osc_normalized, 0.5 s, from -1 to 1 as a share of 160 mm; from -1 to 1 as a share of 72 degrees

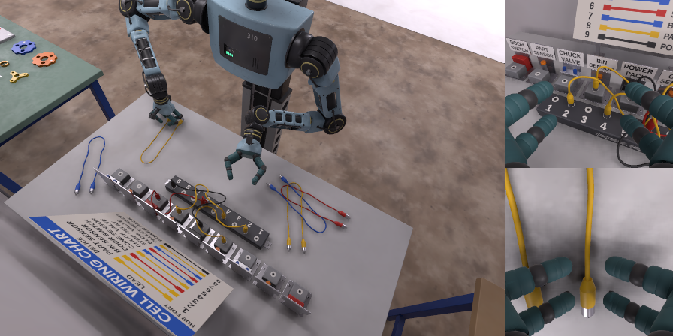R 269 -288 -2, 0 0 -100, 19 -98 0, 25, tips 19 -21 109, 19 20 109, -19 21 109, -19 -20 109. L 428 203 183, 88 31 -35, 33 -94 0, 64, tips 19 40 123, 19 -40 123, -19 -40 124, -19 40 124. Base. Camera 807 419 930, -49 -24 -84, -52 85 6

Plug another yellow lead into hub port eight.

[-0.004, 0.001, -0.026, 0.000, 0.000, 0.000, 0.87, 0.000, 0.057, -0.001, 0.000, -0.062, -0.003, 0.000, -0.060, -0.002, 0.000, 0.061, -0.002, 0.000, 0.000, 0.000, 0.000, 0.000, 0.000, -0.14, 0.000, 0.000, 0.000, 0.000, 0.000, 0.000, 0.000, 0.000, 0.000, 0.000, 0.000, 0.000, 0.000, 0.000, 0.000]
